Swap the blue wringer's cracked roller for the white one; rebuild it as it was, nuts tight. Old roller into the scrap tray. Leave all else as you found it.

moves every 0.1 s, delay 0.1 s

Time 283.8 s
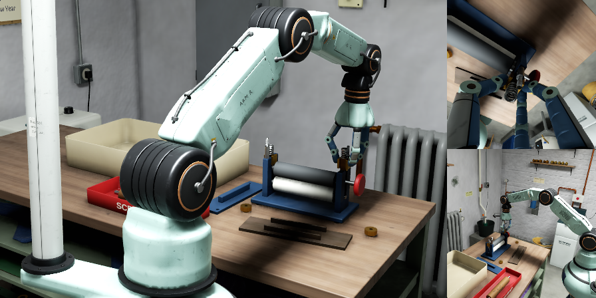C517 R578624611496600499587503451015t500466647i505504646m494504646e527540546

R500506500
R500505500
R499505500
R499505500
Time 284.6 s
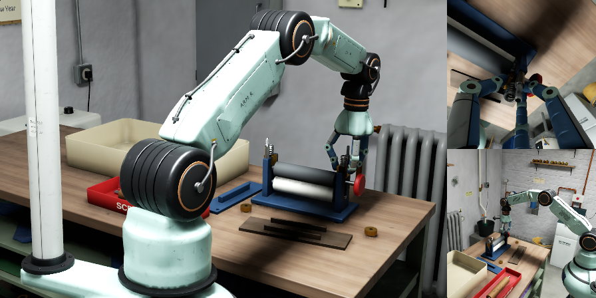C517 R578629611496600499587503450015t500466647i505504646m494504646e528541547

R500505499
R500505499
R500500500
hold
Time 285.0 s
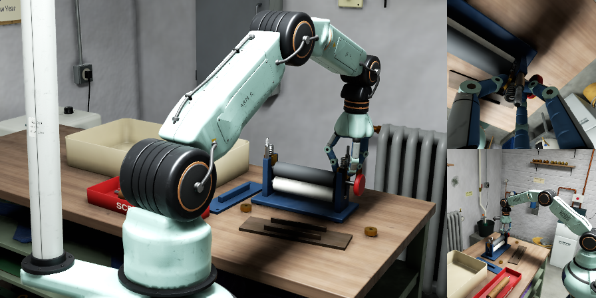C517 R578630611496600500587503450015t500467646i505504646m494504646e528542547

hold
hold
R500500500
hold
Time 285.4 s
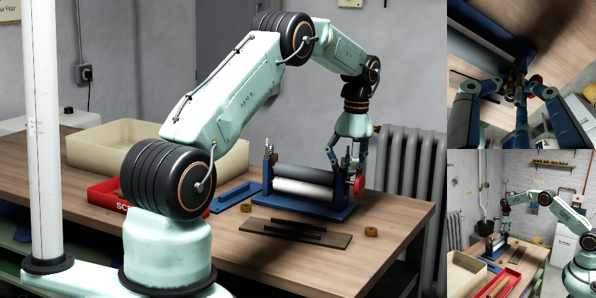C517 R578630611496600499587503450015t500467646i505504646m494504646e528542547

Rt500513496i486491490m514491490
Rt500504499i496497498m504497498
R501500499t500499500i501501500m499501500
Rt500497500i503502500m497502500
R500498500t500495500i505503500m494503500
R499492500t500482499i526514500m475514500
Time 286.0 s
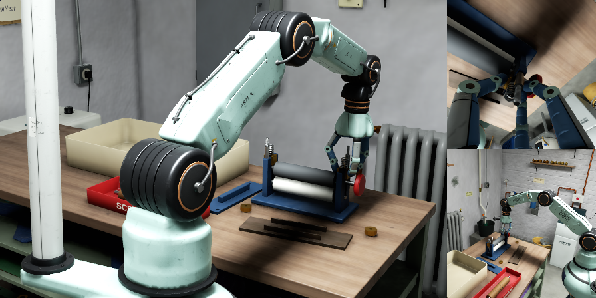C517 R578629611496600499587503450020t500464647i507506646m492506646e528542547

R499485501t500480500i529515501m472515501
R500478501t500488500i525513500
R500475500t500501500
R500478500t500508500
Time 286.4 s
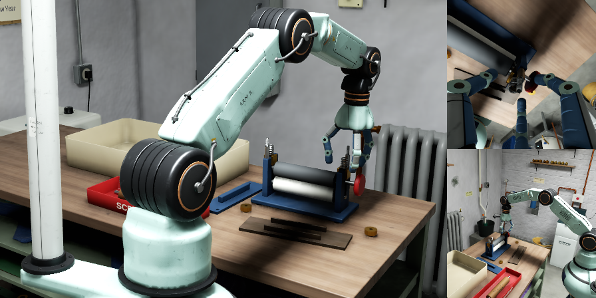C517 R578622611496600499587503451072t500446647i534520647m466520647e527539546

R500483500t500510500
R500491500
hold
hold
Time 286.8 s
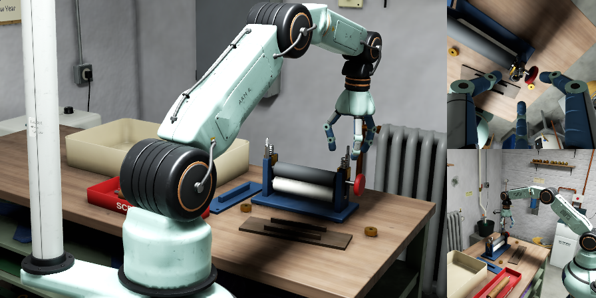C517 R578616611496600499587503451070t500455647i537522646m463521647e526538545

hold
R497489502500491500500t500507500i494496500m507496500
R491480505500481500500t500512500i490494500m511494500
R476479510500472500500t500512500i490494500m511494500
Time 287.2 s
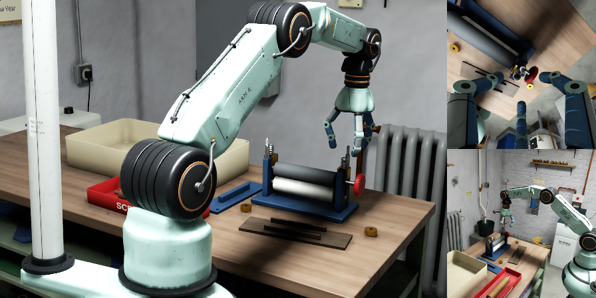C517 R577613612497600499591503459064t500460647i535520647m466520647e526537545

R463484516500465500500t500503499i497498499m504498499
R456491519501462500500t500508498i490494497m511494496
R453497521501461500500t500503499i497498499m504497498
R453499521500461500500t500510498i489494497m511493496
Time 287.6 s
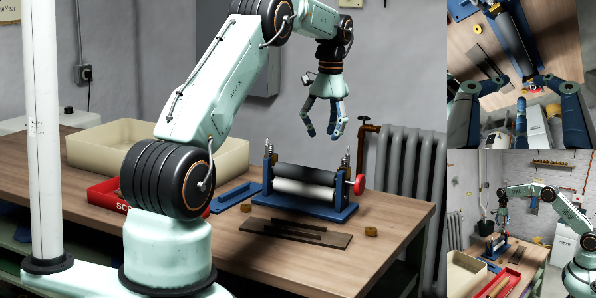C517 R560607619498600498599502512042t500470646i525515645m477514645e518532547

R454499521500461500500t500500501i502501502m497502502
R454500520501461501500t500504499i495497499m504498499
R453500520500461501500t500496502i505502502m494504503
R453500520500461500500
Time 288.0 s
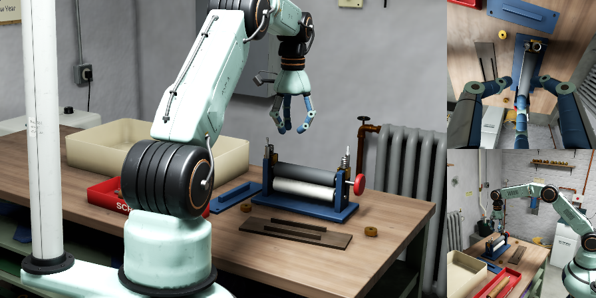C517 R539607628500600498575502566033t500474645i521512645m480512645e507530550

R453500521501461501500
R453502521501461501500
R454507520500460501500
R460519517500461501500
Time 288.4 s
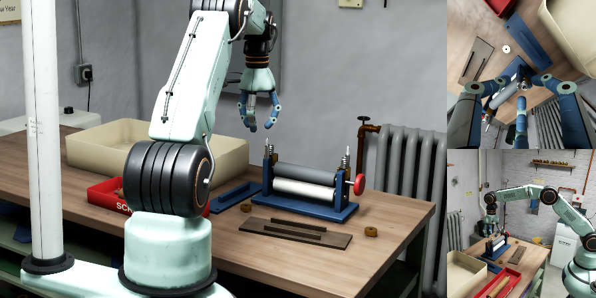C517 R518608637501600498524501597041t500471647i525514646m475515647e498531554

R467531514501461501500
R480542509501461501500
R491548504501461501500
R497550501500461501500
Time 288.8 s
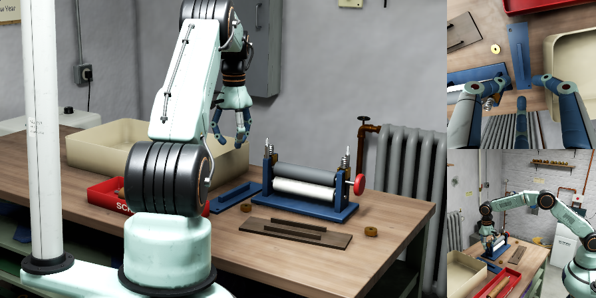C517 R506623642501600499464501593042t500471647i525514646m475515647e492536560

R499548500500463501500
R500539500501470501500
R500529499501478501500
R500515499500488500500
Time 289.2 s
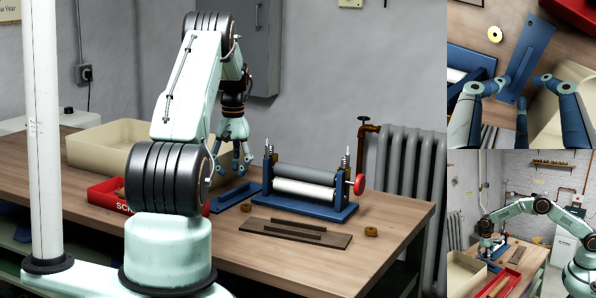C517 R506642642500600500424500565042t500471647i525514646m475515647e493543564

R500504500500496500500
R500500500
hold
R501501500
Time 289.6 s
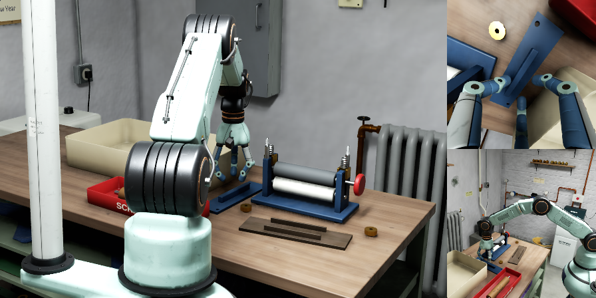C517 R506644642500600500419500559042t500471647i525514646m475515647e493545565

R500507500
R500515500
R500520500
R500520500
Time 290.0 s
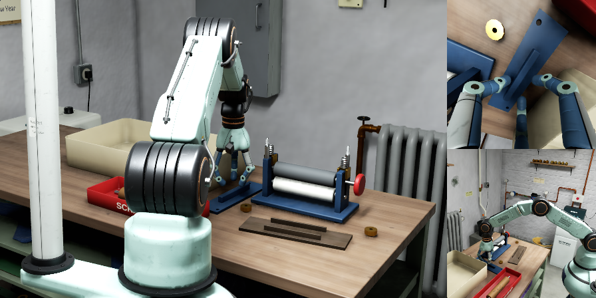C517 R506649642500600500419500559042t500471647i525514646m475515647e493546566

R500517500
R500511500
R500506500
hold
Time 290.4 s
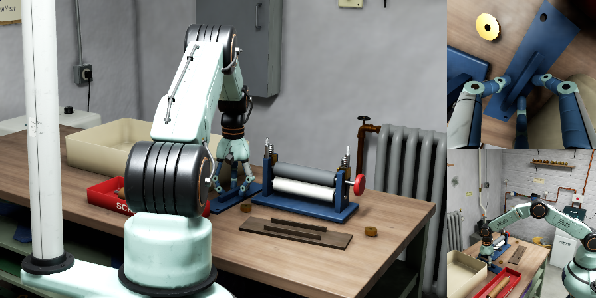C517 R506655642500600500419500559042t500471647i525514646m475515647e494550568

hold
Rt500508500i495498501m498501500
Rm504497501
Rt500508500
Rt500505500i495497501
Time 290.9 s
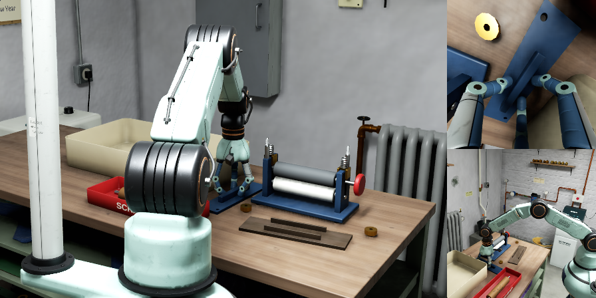C517 R506655642500600500419500559036t500476647i523513647m475515647e494550568

Rt500501500i495497501
hold
Rt500500499i495497501
Rt500500498i496497500m501499500
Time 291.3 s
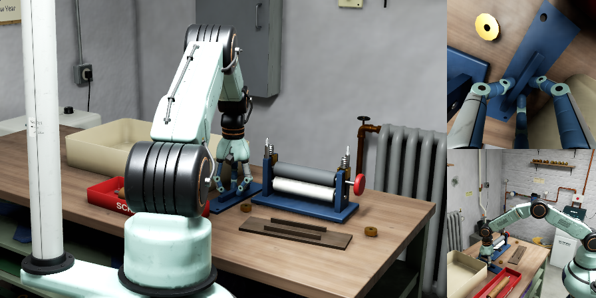C517 R506655642500600500419500559028t500479647i518511648m479512647e494550568

Rt500501498i496497501
R501502500i496496500
Ri496496500
Rt500501501i494495499
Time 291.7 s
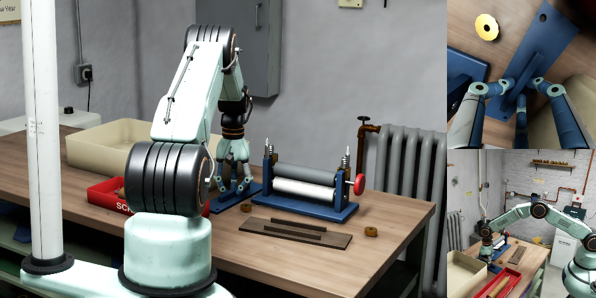C517 R506655642499600500419500559024t500479645i514508649m480511647e494550568

Rt500497501i491495498m506497499
Ri491495498
Rm506497499
Ri495496498m505497500
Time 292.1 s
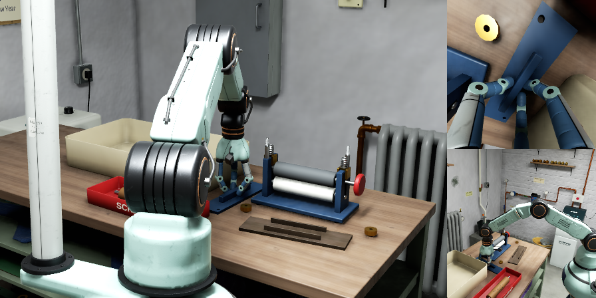C517 R505655642499600500419500559018t500476646i508505648m485509647e494550568

Rm504498500
Rm504498500
Rm505497500
Rm505497500
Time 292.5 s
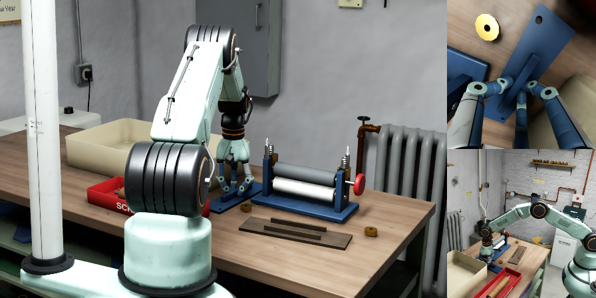C517 R506655642500600500419500559013t500475647i505504647m489506647e494550568

Rm505497500
Rm505497499
Rt500508497i489494493m510494494
Rt500524489i472484476m527485477
Rt500536477i460477454m539478456
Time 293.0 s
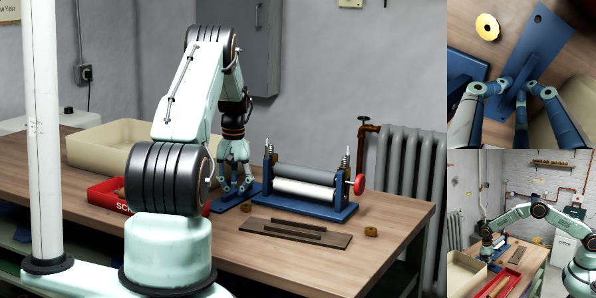C517 R506655642500600500419500559009t500476646i505503647m493503647e494550568

Rt500538474i459476448m540478451
Rt500538474i459476448
Rt500537475m540478452
hold
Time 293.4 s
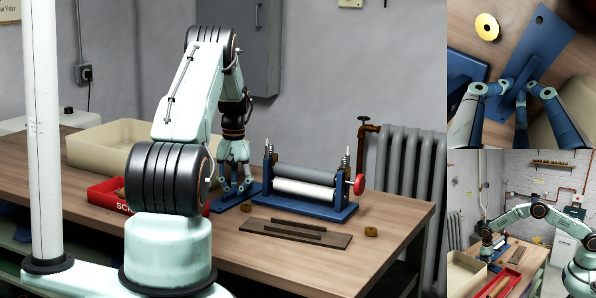C517 R506655642499600500419500559005t500478645i503502646m494502645e494550568

hold
R500488500
R500475500
R500462501
R500452500500501499500
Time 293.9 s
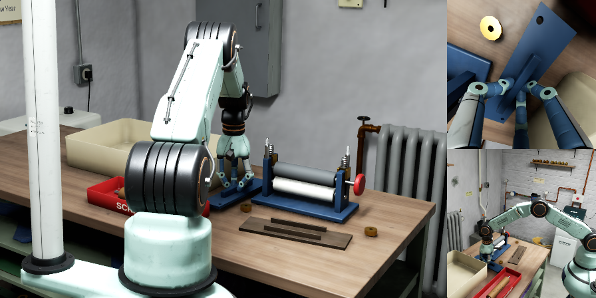C517 R506650642499600500419500559005t500479645i503502646m494503645e494548567

R500447500500502499500
R499448500500504500500
R500447501500514500500
R501448500500525500500
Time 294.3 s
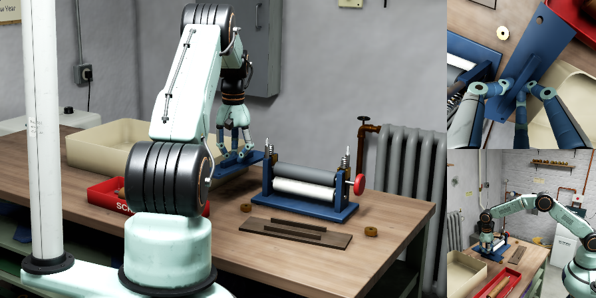C517 R506629642500600500422500562005t500479645i503502646m494503645e492538561

R506450498500530500500
R514452496500530500500
R528462493500530500500
R540475489500530500500
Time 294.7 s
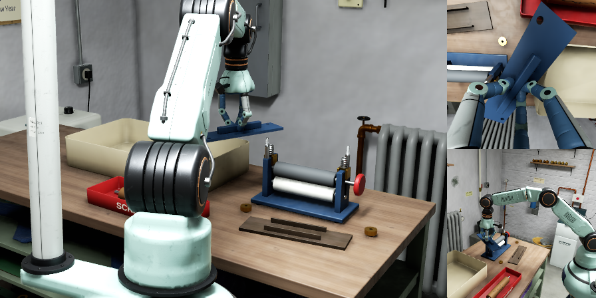C517 R509607641500600501454499589005t500479645i503503646m494503645e493532557

R546488487500530500500
R549497486500530500500
R549502485500530500500
R548503486500530500500
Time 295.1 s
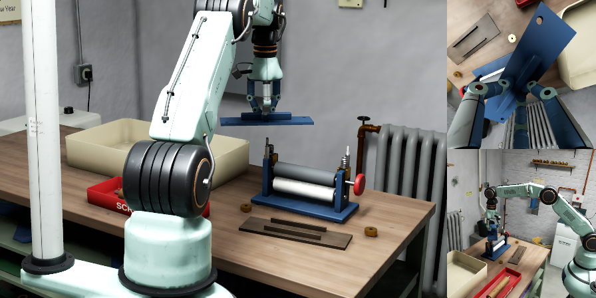C517 R528601636500600501498499600005t500479645i503503646m494503645e501531554

R547505486500529499500
R542508488500526499500
R529511492500519500500
R515513495500512500500
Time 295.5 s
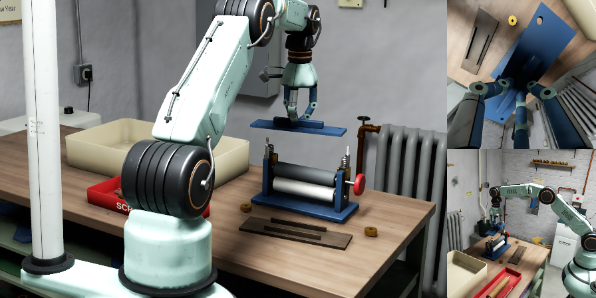C517 R550604630500600501545499590005t500479645i503503646m494503645e512535552

R505509498499506499500
R501502499
hold
hold
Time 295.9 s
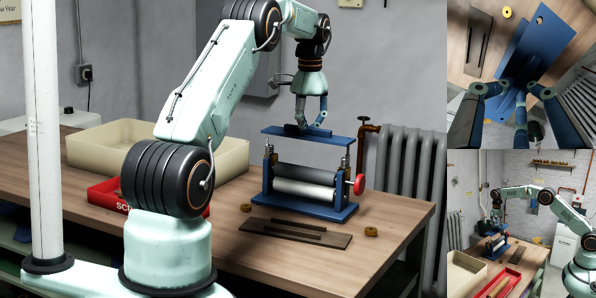C517 R553608629500600500552499586005t500479645i503503646m494503645e513536552

hold
hold
hold
R499498499
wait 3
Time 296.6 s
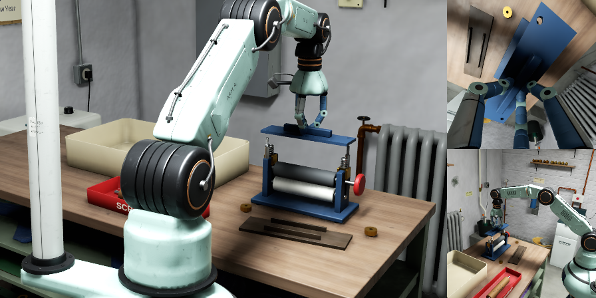C517 R553607629500600501551499586005t500479645i503503646m494503645e513535552

R500500500
R500502500
R499504500501499500500
R499504500
R500503499
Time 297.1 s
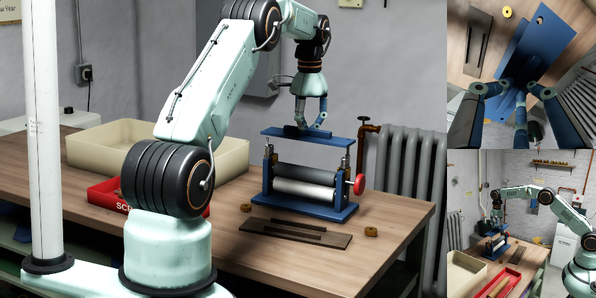C517 R553609629500600501551499586005t500479645i503503646m494503645e513535552

R500504499
R500504500
R500503500
R500503499
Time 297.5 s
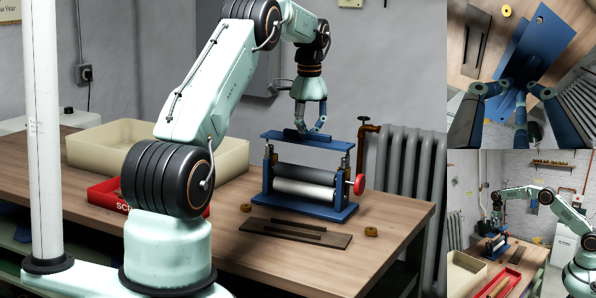C517 R553611629500600501551499586005t500479645i503503646m494503645e513535552

R500504499
R500504500
R500503500
R499503500
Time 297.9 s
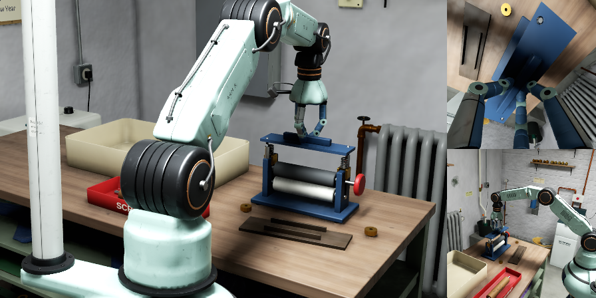C517 R553613629500600501551499586005t500479645i503503646m494503645e513536552

R499503499
R500504499
R500503500
R500503500
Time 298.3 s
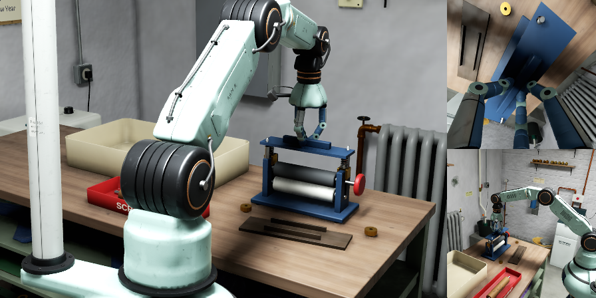C517 R553615629500600501551499586005t500479645i503503646m494503645e513536552

R500504500
R500503500
R500499500
hold
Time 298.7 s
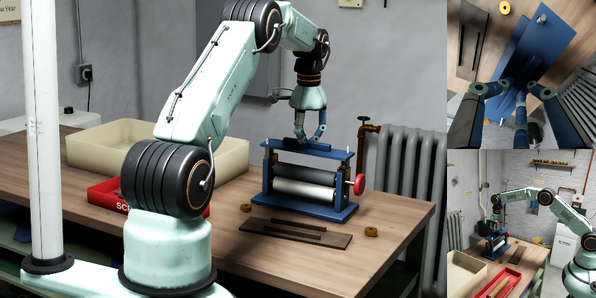C517 R553617629500600502551498586005t500479645i503503646m494503645e513537553

R500499500
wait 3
R500500500t500527484i467481467m532482469
Rt500508497i489493493m511494494
R500499501t500499500i501501500m499501500
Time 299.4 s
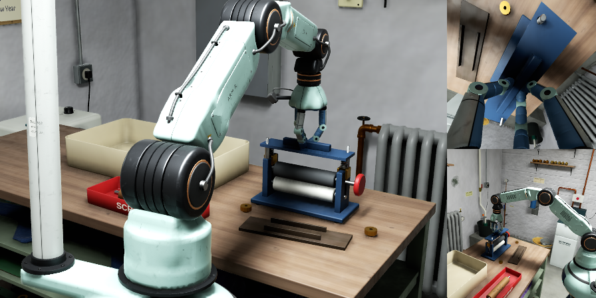C517 R553617629500600502551498586005t500478645i503503646m494503645e513537553

R500497501t500497500i503502500m497502500
R500488500t500496499i505503499m495503499
R501478497t500488500i517510500m486509500
R509473487500497500500t500487500i517509500m486509500
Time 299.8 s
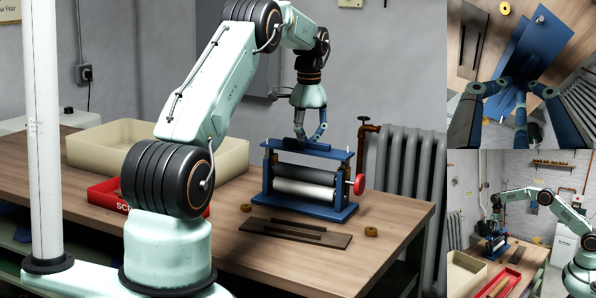C517 R553614629500600501551499586013t500474646i506505646m491505646e513536553

R518475476500493501500t500494501m488507501
R525488467500491501500t500503501
R529504461500491500500t500509501
R531512459499491500500
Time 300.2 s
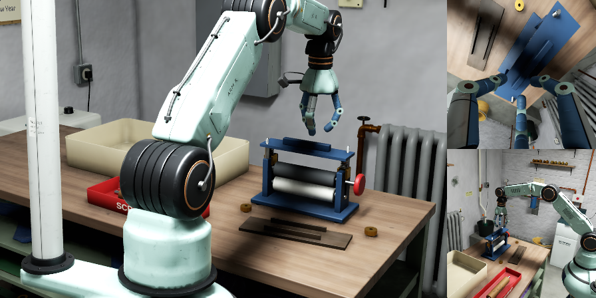C517 R559605620500600502543498590042t500465646i522513646m478513646e515530546

R531513459499491500500
R531514459499492500500t500502500
R531515459500492500500
R528519462500491500500
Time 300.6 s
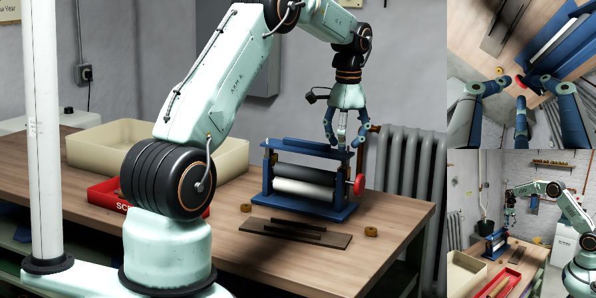C517 R573611602499600501530499595038t500473647i523514646m477513646e520525537

R526525465499491499500
R521535472499492499500
R514544480499492500500
R508549489499491500500
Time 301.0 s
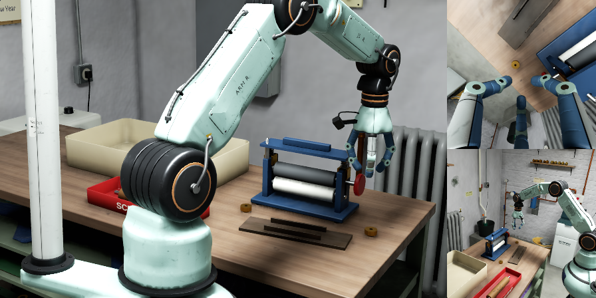C517 R585622587500600501517499598038t500473647i523514646m477513646e527526532

R503549496500492500500
R500540499500493499500
R500529499500495499500
R500516500
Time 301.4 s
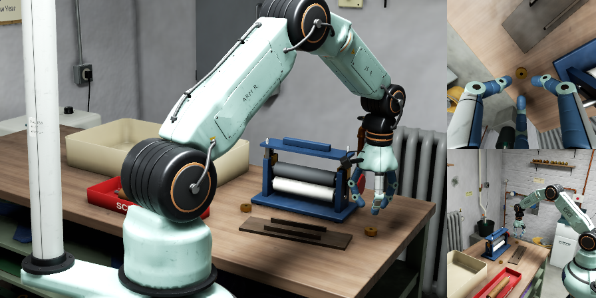C517 R587643584499600500505500600038t500473647i523514646m477513646e533533535

hold
hold
hold
R499511500
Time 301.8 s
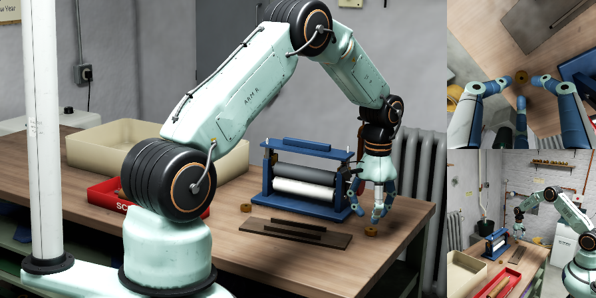C517 R587647583500600500503500600038t500473647i523514646m477513646e534535536

R499521500
R500522500
R500518500
R500509500
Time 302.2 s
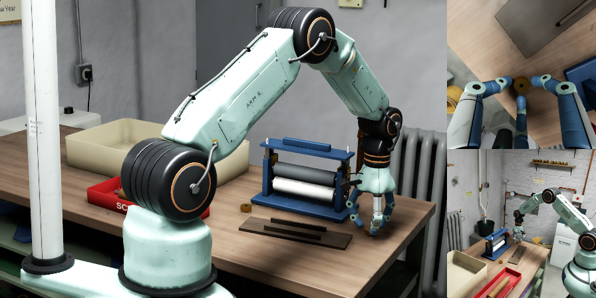C517 R587655584500600500503500600038t500473647i523514646m477513646e535539538

hold
R500500500
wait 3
Rt500505500i496498500m504498500
hold
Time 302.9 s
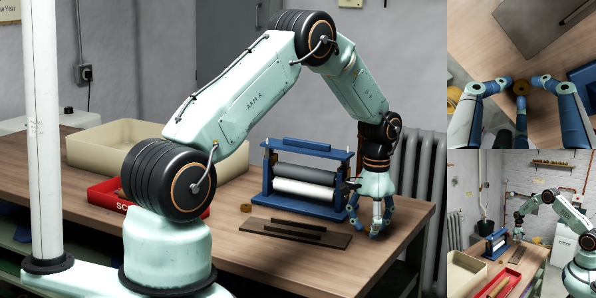C517 R587656584500600500503500600038t500473647i523514646m477513646e536540539

Rt500505500i496498500m504498500
Rt500505500i496498500m504498500
Rt500505500i496498500m504498500
Rt500503500i496498500m504498500
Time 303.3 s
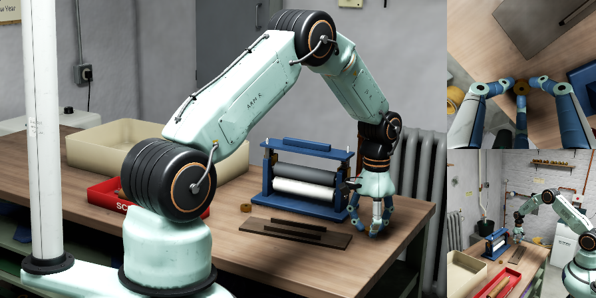C517 R587656584500600500503500600028t500479647i519511646m481511647e536540539

Rt500503498i497497498m504498498
Rt500508496i491494495m510494495
Rt500513493i485491491m516491491
Rt500513494i484491491m516491491
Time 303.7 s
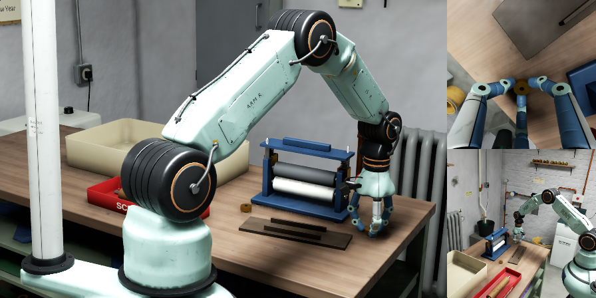C517 R587656584500600500503500600025t500480647i518511646m482510647e536540539

Ri485491492
hold
hold
R500488500500496500500
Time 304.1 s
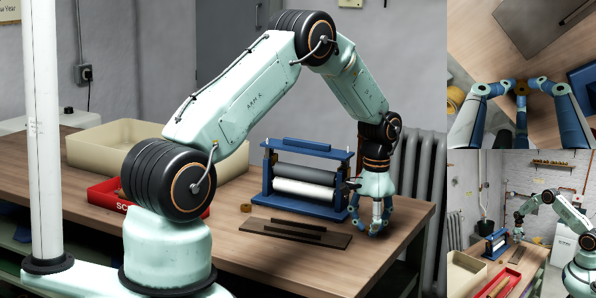C517 R587656584500600500503500600023t500481646i517510646m483510646e536540539

R500475500500491500500
R500464500500481500500
R500455500500470500500
R500451500500465500500
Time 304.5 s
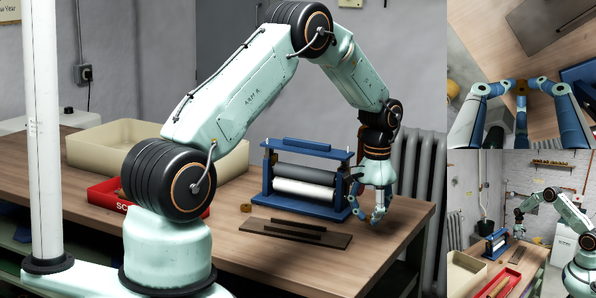C517 R587647584500600500488500599023t500481646i517510646m483510646e533535536

R500451500500464501500
R501450500500464501500
R501451500500464500500
R501451501500464500500
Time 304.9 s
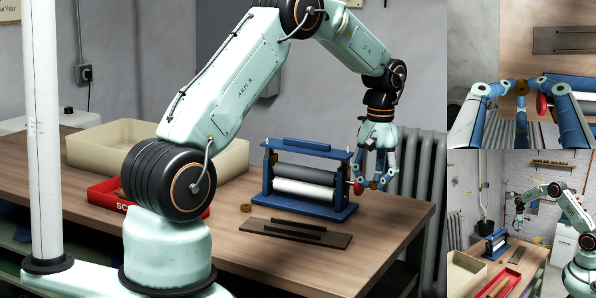C517 R587625583499600500438499578023t500481646i517510646m483510646e528526531

R500451503499464500500
R498452510499463500500
R495459519500464501500
R491470532500463501500
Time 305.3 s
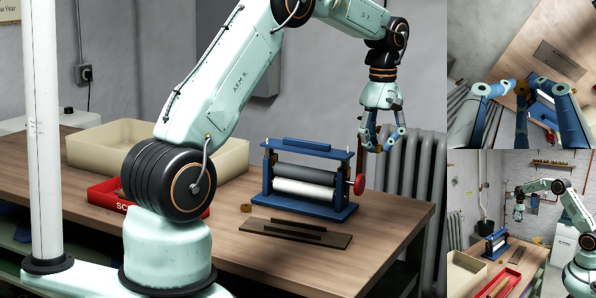C517 R586600586500600500404500527023t500481646i517510646m483510646e524522530

R489482542500463500500
R487494546500464500500
R486502547500463500500
R488513543500465500500
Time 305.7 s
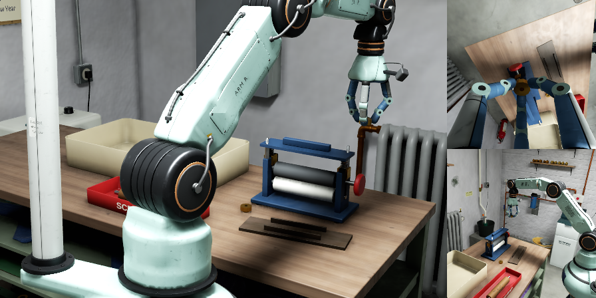C517 R582593602500600499403500478023t500481646i517510646m483510646e524528538

R491521536501468501500
R494523522501476501500
R498520508501485500500
R499512502501492500500
